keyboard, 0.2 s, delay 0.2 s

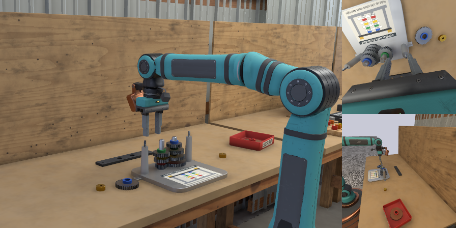R -54 361 1471, 0 100 1, -70 1 -71, 44. Camera 525, 1 20 98, 100 -3 0

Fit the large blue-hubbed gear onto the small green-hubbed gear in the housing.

> a21 f21 s28
